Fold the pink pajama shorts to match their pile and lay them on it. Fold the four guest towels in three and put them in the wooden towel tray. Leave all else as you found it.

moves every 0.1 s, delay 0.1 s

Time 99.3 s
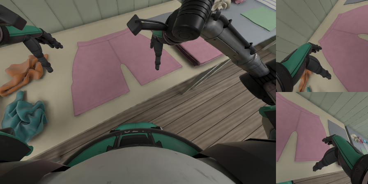C566 R517571322500600499494501600096t515488623i521606624m504606625r487607622l472604602e596557285 L421566316500600499506499400096t515512623i521394624m504394625r488393622l472396602e391577240 E496557

hold
E509497
E532491
E565482
E598472
E625464
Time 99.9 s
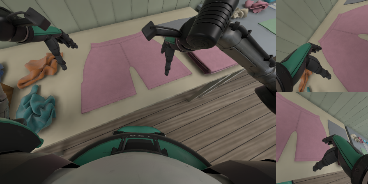C563 R531572317500600499509501600096t515488623i521606624m504606625r487607622l472604602e603557268 L434567325500600499491499400096t515512623i521394624m504394625r488393622l472396602e394578255 E505554

E641460
E642459
E630463
E604470
E568481
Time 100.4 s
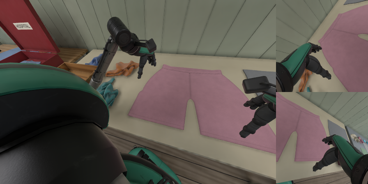C549 R578576272499600499571501570096t515488623i521606624m504606625r487607622l472604602e602562189 L510572341500600499429499430096t515512623i521394624m504394625r488393622l472396602e433582313 E545543

hold
hold
hold
hold
hold
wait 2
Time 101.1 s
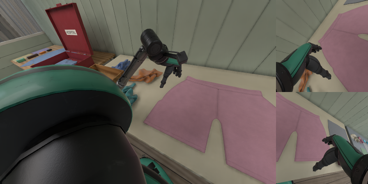C544 R585578257499600499582501557096t515488623i521606624m504606625r487607622l472604602e593563170 L529573336500600499418499443096t515512623i521394624m504394625r487393622l472396602e449584323 E555540

E489498
E463495
E428491
E398487
E382485
E385485
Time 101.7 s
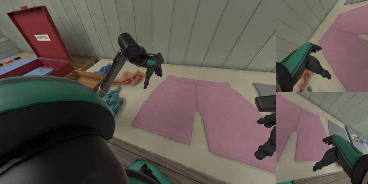C544 R575578276500600499567501574096t515488623i521606624m504606625r487607622l472604602e604563193 L503573340500600499433499426096t515512623i521394624m504394625r488393622l472396602e429584309 E542538

E406488
E441493
hold
hold
hold
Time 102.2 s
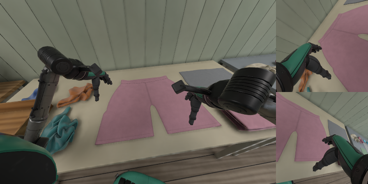C543 R547578304500600499528501596096t515488623i521606624m504606625r487607622l472604602e608564242 L454574331500600499472499404096t515512623i521394624m504394625r488393622l472396602e400584270 E516535

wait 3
E498500
E482500
E453500
E418500
E388500
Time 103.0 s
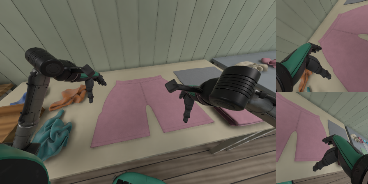C544 R541578307500600499521501598096t515488623i521606624m504606625r487607622l472604602e607564250 L446574327500600499479499402096t515512623i521394624m504394625r488393622l472396602e397584262 E511535

E370500
E368500
E382500
E411500
hold
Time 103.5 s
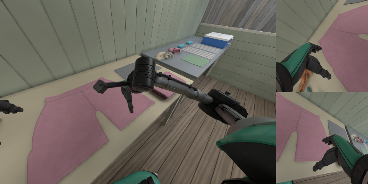C543 R486579317500600499460501592096t515488623i521606624m504606625r487607622l472604602e573564309 L397574279500600500540499408096t515512623i521394624m504394625r488393622l472396602e395585197 E476535

hold
hold
hold
hold
hold
hold
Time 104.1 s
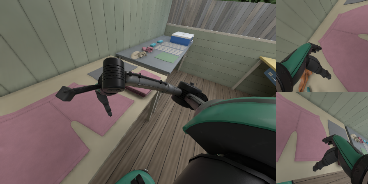C542 R470579314501600499444501583096t515488623i521606624m504606625r487607622l472604602e557565321 L389574260501600500556499417096t515512623i521394624m504394625r488393622l472396602e402585179 E465535

B500499501
B500492507
B501481517
B503469529
B504459538
B505450546
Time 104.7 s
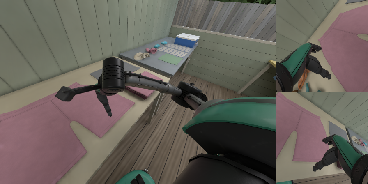C542 R470579314501600500444501583096t515488623i521606624m504606625r487607622l472604602e557565320 L390575260501600500556499417096t515512623i521394624m504394625r488393622l472396602e400585180 E465535

B505444552
B506440557
B506438558
B507439557
L500500501 B506442554
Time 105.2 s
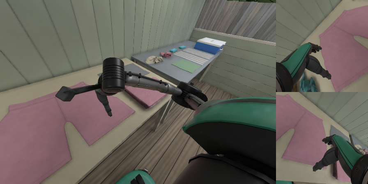C542 R470579314501600499444501583096t515488623i521606624m504606625r487607622l472604602e556565318 L389574260501600500556499417096t515512623i521394624m504394625r488393622l472396602e399585180 E465535

B505448548
B504456541
B503467531
B501478521
B500490510
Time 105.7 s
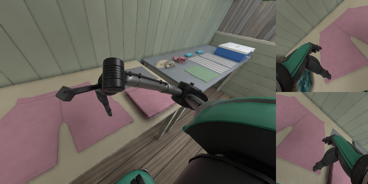C542 R470579314500600499445501583096t515488623i521606624m504606625r487607622l472604602e556565320 L389574260500600499556499417096t515512623i521394624m504394625r488393622l472396602e400585179 E465535

hold
hold
hold
hold
hold
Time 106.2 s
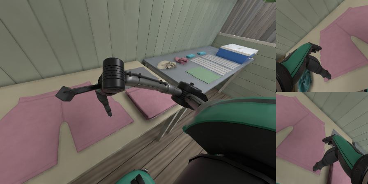C542 R470579314501600499444501583096t515488623i521606624m504606625r487607622l472604602e557565321 L390575260501600500556499417096t515512623i521394624m504394625r488393622l472396602e402585180 E465535

hold
hold
E499501
E495510
E489524
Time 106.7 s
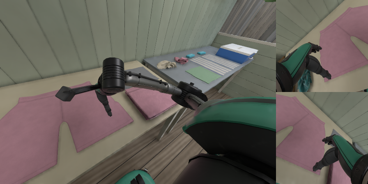C542 R470579314501600499444501583096t515488623i521606624m504606625r487607622l472604602e557565321 L389574260501600500556499417096t515512623i521394624m504394625r488393622l472396602e402585179 E465535

E486532
hold
hold
hold
hold
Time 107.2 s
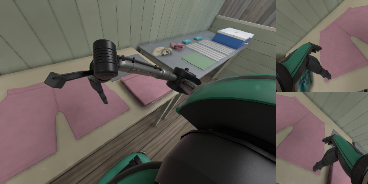C548 R465577314501600499440501580096t515488623i521606624m504606625r487607622l472604602e551562326 L388572255501600500560499420096t515512623i521394624m504394625r487393622l472396602e405583176 E462542

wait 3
E503501
E520502
E549503
E584505
E613507
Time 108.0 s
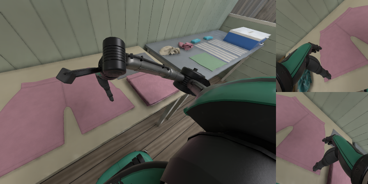C550 R474576317501600499449501586096t515488623i521606624m504606625r487607622l472604602e561562319 L391572267501600500551499414096t515512623i521394624m504394625r488393622l472396602e399582186 E468542

E629508
E628508
E610507
E578505
hold
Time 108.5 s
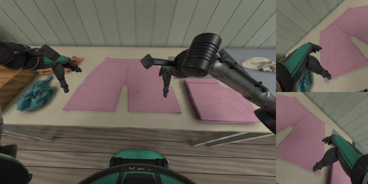C553 R530575314500600499508501600096t515488623i521606624m504606625r487607622l472604602e603560266 L434570322500600499492499400096t515512623i521394624m504394625r487393622l472396602e394581252 E504545

hold
hold
hold
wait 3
B501500503
B502501511
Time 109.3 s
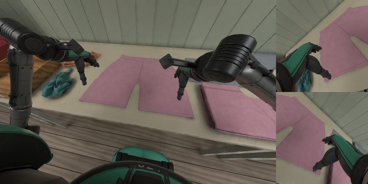C554 R539575311500600499519501598096t515488623i521606624m504606625r487607622l472604602e606560255 L444570328500600499482499402096t515512623i521394624m504394625r488393622l472396602e396581262 E510545

B504502523
B506504536
B509506548
B511507558
B512508566
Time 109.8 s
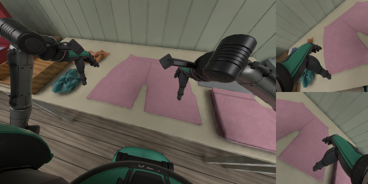C553 R539575311500600499519501598096t515488623i521606624m504606625r487607622l472604602e606560256 L444570328500600499482499402096t515512623i521394624m504394625r488393622l472396602e396581263 E510545

B513509572
B514510577
B514510579
B514510579
B514509577
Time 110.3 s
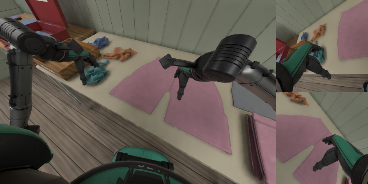C554 R539575311500600499519501598096t515488623i521606624m504606625r487607622l472604602e606560255 L444570328500600499482499402096t515512623i521394624m504394625r487393622l472396602e396581262 E510545

B513509573
B511508566
B510507557
B509505547
B507504536
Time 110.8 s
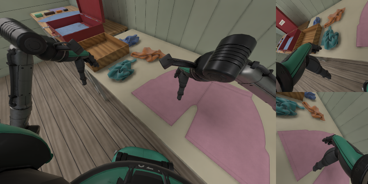C554 R539575311500600499519501598096t515488623i521606624m504606625r487607622l472604602e606560255 L444570328500600499482499402096t515512623i521394624m504394625r487393622l472396602e397581262 E510545

B504503524
B502502511
hold
hold
hold
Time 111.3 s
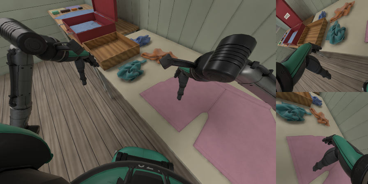C554 R539575311500600499519501598096t515488623i521606624m504606625r487607622l472604602e606560255 L444570328500600499482499402096t515512623i521394624m504394625r488393622l472396602e397581262 E510545

hold
hold
hold
hold
R506502505500499500500t500502501i500499500m500499500r500499500l500499500 L506502500500504500500t500497501i500501500m500501500r500501500l500501500e494495498
R513504511t500508502i500496501m500498500r500496500l500498501 L512505500500509500500t500491502i500504501m500503500r500504500l500502501e489491497
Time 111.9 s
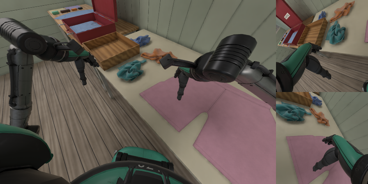C554 R539575311500600499519501598096t515488623i521606624m504606625r487607622l472604602e606560255 L444570328500600499482499402096t515512623i521394624m504394625r487393622l472396602e397581262 E510545

R520506516500498500500t500501500i500497501m500499500l500498501 L518508500500513500500t500499500i500503501m500501500l500502501e493494498
R524508520500497500500t500511503i500490502m500494501r500496500l500497502 L522510500500516500500t500489502i500509502m500505500r500505500l500503502
R526509522501497500500t500501500i500497500m500498500r500498500l500501500 L524510500500518500500t500501500i500503500m500502500r500502500l500499500
R526509523501497500500t500503500i500497500m500496500r500496500l500499501 L524511500500519499500t500496501i500502500m500501500r500504500l500503502
R526509523500496500500i500501499m500496499l500497502 L524511500501519499500t500485501i500505501m500503500
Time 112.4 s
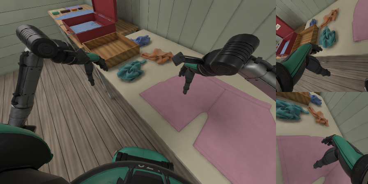C553 R549579320500600499514501599088t515496625i521596626m504602626r488601622l472602604e611559249 L453575328499600499459499409087t515503625i521403626m504398625r488399622l472398604e394579262 E510545

R526509522500497500500i500497500r500495500 L524511500501518499500t500498499i500503500m500505500r500505500l500503502
R526509522501497500500m500495500l500496502 L524510500500518500500t500501498m500505500l500503502
R526509522501497500500t500501499i500496500m500494500r500495500l500496502 L524510500500518500500t500504498i500500499m500505500r500505500l500504502
R527509523501497500500t500503500r500497500 L524510500500518499500t500501500m500501500
R526509523501497500500t500504500i500496500m500495500r500496500l500496502 L524511500500518499500t500489501i500505500m500503500r500504500l500504502
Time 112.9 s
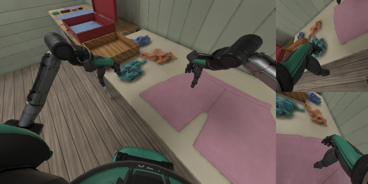C553 R563584331500600499508501600083t515497625i521594626m504595625r488595622l472596607e614558244 L466580328499600499431499428080t515500624i521405626m504404625r488405622l472404606e398580266 E510545

R526509522501497500500t500504500r500497500 L524511500500518500500t500497500i500501500r500502500l500501500
R526509522500497500500t500504500i500496500m500496500r500495500l501496501 L524511500500518500500t500497500i500504500m500505500r500504500l501504502
R526509522500497500500t500503500 L524511500500518499500i500504500m500505500
R526508522501497500500t500504500i500496500m500495500r500495500l500496501 L524510500501518499500t500497500m500505500r500505500l500505502
R526508522501497500500i500496500r500497500 L524510500501518500500i500504500m500505500
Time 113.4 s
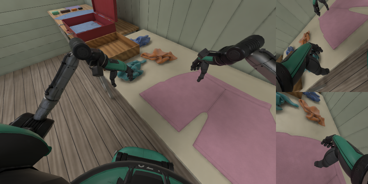C553 R577589343500600499502501600071t515503625i521589626m504589625r488589622l473590609e614558245 L478586328500600499411499455070t515495625i521410626m504409625r488410621l473409608e404581271 E510545

R526509522501497500500t500504500i500496500m500495500r500496500l500496500 L524511500500518500500i500504500m500505500r500505500l500505500
R526509523501496500500t500504500i500496500r500497500l500497500 L524511500500518500500t500497500i500504500m500505500l500503500
R526509523501496500500i500495500m500496500r500495500l500496500 L524511500500518499500t500495500i500502500m500501500r500504500l500503499
R526508522501497500500t500504500m500497500 L523510500500518499500t501482498i500508499m500504499r500503500l500502500
R526508522501497499500t500504500i500495500m500495500r500495500l500496500 L524510500500518499500t500498500i500504500m500505500r500504500l500504500
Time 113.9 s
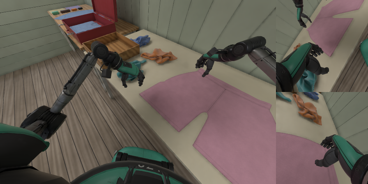C553 R591594355499600499495501600059t515508625i521583626m504583625r488583622l472585609e611558250 L491592328500600500401499487059t515490625i521416626m504416625r488417622l472415609e412582278 E510545

R525509522501497499500t500504500i500497500 L524511500500518500500t500499500i500504500r500504500
R525509522500497500500t500504500i500495500m500495500r500496500l500496500 L524511500500518500500t499501500i500504500m500504500r500505500l500504500
R526509523500497500500t500504500i500497500l500497500 L524510500500518500500t499500500i500501500m500502500l500503500
R525508522501497500500t500504500i500497500m500497500r500497500l500497500 L523510500500518499500t500490499i500505500m500502500r500503500l500504500
R520506517501498499500t500505500 L518508500501514499500t500499500i500502500l500501500
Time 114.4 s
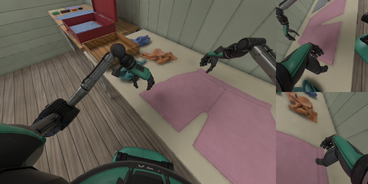C553 R604599367499600499489501599047t515514625i521576626m504576625r488577622l472579609e604557260 L504598328500600499402500520046t515483624i521423625m504422625r488423622l472421609e424581285 E510545

R514504512501499499500i500497500 L513505500501509500500t501494500i500504500m500502500l500501500
R506501506t500512498i500493499m500496499 L506502499500505500500t501483496i500510498m500507499r500501500
R502500502t500502500i500499500m500499500 L502501499t500499500i500501500m499500500l500501500
Rt500499500i500502500m500501500 Lt499506501i500497501m500501501
Li500494501m500499501
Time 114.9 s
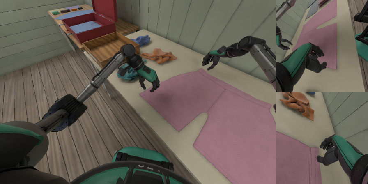C553 R611601372500600500487500599032t515524624i521570625m504572625r488575622l472577609e599554267 L510601328500600500407500536025t516469622i521431624m504427625r488425622l472423609e430580288 E510545

R499501499
R498505499 L498504501
R496509499 L497509501
R495511499 L497513501
R495511499 L498512501501499500500
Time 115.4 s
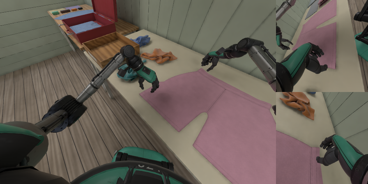C553 R610603372500600500487500599039t515520624i521574625m504575625r488575622l472577609e599555266 L509603328500600500406500535039t514480625i521426625m504425626r488425622l472423609e429581288 E510545

R497509499 L499508501
R499505499500499500500 L499505500
R500503500 L499503500
R500503500 L500503500
R500503500 L500503500
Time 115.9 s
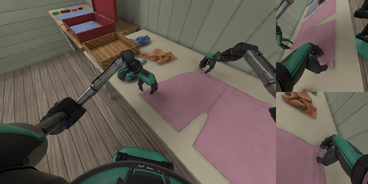C553 R609607372500600500487500599039t515520624i521574625m504575625r488575622l472577609e599557266 L509607328500600500406500534039t514480625i521425625m504425626r488425622l472423609e428582286 E510545

R500503500 L500503500
R500503500 L500503500
R499503500 L500503499
R499503500 L500503499
R500503499 L500503500
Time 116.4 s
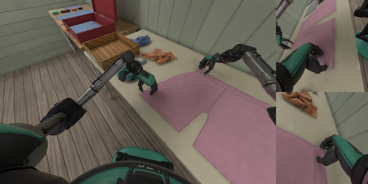C553 R609609372500600500487500599039t515520624i521574625m504575625r488575622l472577609e598557266 L509609328500600500406500534039t514480625i521425625m504425626r488425622l472423609e428582286 E510545

R500503499 L500504500
R500503500 L500504500
R500503500 L500503500
R500502500 L500503500
hold
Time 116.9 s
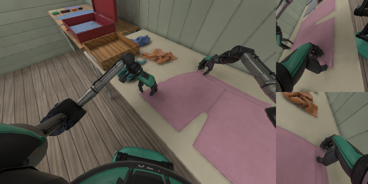C553 R609610372500600500487500599039t515520624i521574625m504575625r488575622l472577609e598558266 L509611328500600501406500535039t514480625i521425625m504426626r488425622l472423609e428583285 E510545

R500501500
Rt500499500
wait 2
R500502500 L499502500
L499503500
R500503500
L500503500
hold
Rt500502500i500497500m500498500r500497500l500497500 Lt501498500i500503500m500502500r500503500l500502500
R501504500t500506499m500499500r500494500l500494500 Lt501494499i500502500m500501500r500506500l500506500
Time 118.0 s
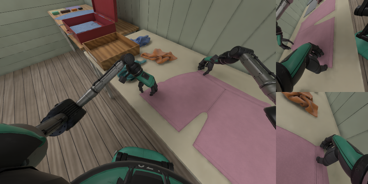C553 R609611372500600500487500599040t515519624i521574625m504574625r488575622l472577609e597558267 L509611329501600501406501534039t514480625i521426625m504426625r488425622l472423609e428583285 E510545

Rt502520496i500490498m500495499 Lt501486497i500506499m500503499
R500503500t503532490i500484496m500492498r500496500l500496500 L499504500t502480495i500510498m500505499r500504500l500504500
R500503500t503534488i500483495m500491498r500497500l500497500 Lt502480495i500512498m500506499l500502500
Ri499487496m500492498r500495500l500495500 Lt503476490i500516496m500509498r500502500l500502500
R500502500t500506499i499493499m500495500r500494500l500494500 Lt501485494i500513497r500504500l500504500
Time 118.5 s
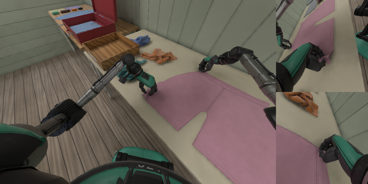C553 R609611372500600500487500599001t517547617i521560623m504565623r488568622l472570609e597558267 L509611328501600500406501535010t517458620i521434624m504432624r488432622l472430609e428583285 E510545

Rt499498502i500496500m500498501r500495500l500495500 Lt500497500i500507499m500504500r500505500l500505500
R501503500t499495503i500497500r500496500l501496500 L499503501t499506504i500504500m500501501l500505500
Rt499493503i500498500m500500501r500496500l501496500 L499504501t499508504i500503500r500504500l500504500
Rt499493503i500500501 Lt499508504r500504500l500503500
Rt499493503i500501501m500501502l500498500 Lt499507503i500501501m500500501
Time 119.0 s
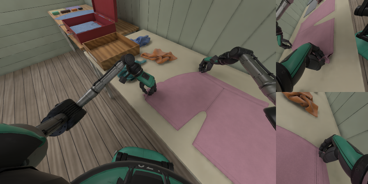C553 R609611372500600501487499599004t516542620i521559624m504562623r488560622l473562609e597558267 L509611328501600501406501535005t516457621i521437624m504437624r488438622l472436609e428583285 E510545

Rt499494502i500502501r500499500 Lt500505502
Rt500494502i500503501m500502501r500501500l500501500 Lt500505501i500500501m500499500r500499500l500499500
R501505500t499492502i500505501m500503501r500505500l500505500 L498504501t500507501i500499500m500498500r500496500l500496500
Rt499490502i500506501m500504501r500507500l500507500 Lt499508501i500498500m500497500r500494500l500495500
R501504500t499490502i501506501 L499504501t500507501i500498500m500498501
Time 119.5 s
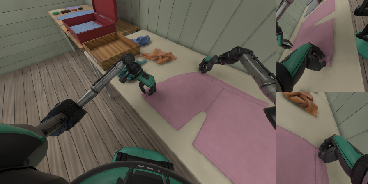C553 R609611372500600501487499599010t516537622i521561624m504562624r488562622l473564609e597558267 L509611329501600501406501534016t515467624i521436625m504436624r488438622l472435609e428583286 E510545

Rt499489502i501506501m500504501
Rt499495502i500501501m500500501r500498500l500498500 Lt500500501i500501501m500501501r500502500l500502500
Rt500503500i500497500m500499500r500494500l500494500 Lt500494499i500501500r500505500l500504500
Rt501513497i499492498m500497499 Lt501483495i500507498m500503499l501504500
Rt502521492i499488496m500494498r500496500l500496500 Lt503474490i500512496m500506497r500504500l501504500
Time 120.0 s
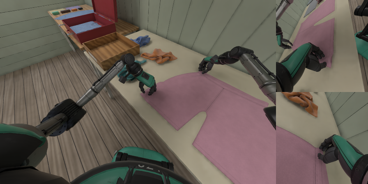C553 R609611372500600501487499599014t515534623i521563625m504563625r488562622l472564609e597558267 L509611329501600501406501535016t515468624i521436625m504436625r488438622l472435609e428583286 E510545

R500504500t502520492i500489496m500494498r500498500l500498500 L499503501t503477491i500513496m500507498
Rt502520490i500487495m500494498r500498500l500498500 Lt503479489i499515495m500507498
Rt502519490i500486494m500494498l500498500 L499503500t503480489i499517494m500506498r500501500l500501500
Rt502517491i499486495m500494499r500498500l500498500 L499504500t503479488i499518493m501507497r500502500l500502500
R500503500i499486495m500495499r500498500l500498500 Li500519493m501507497
